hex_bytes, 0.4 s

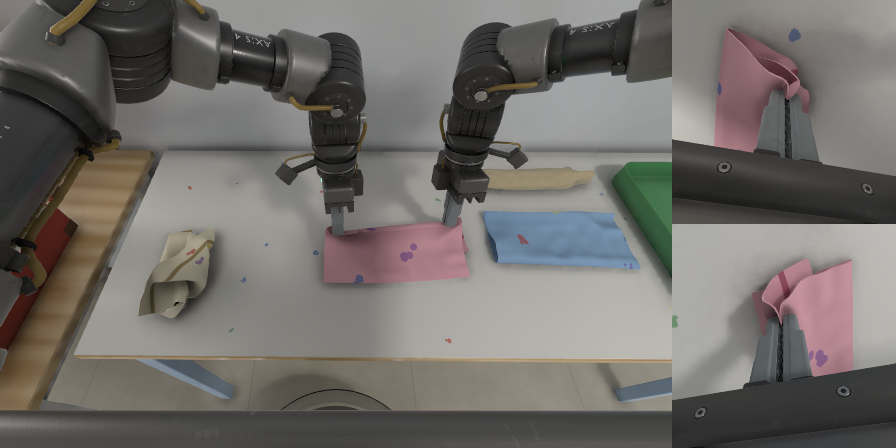R 220 509 368, 3 96 -28, 10 -28 -95, 2. L 3 509 348, 3 96 -29, -10 29 95, 2. Base. Head 0 55. Camera 567, 0 82 57, 100 0 0

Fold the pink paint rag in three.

7EE95873F8947F9801F908126A973E76C8007F6F91800800800800800
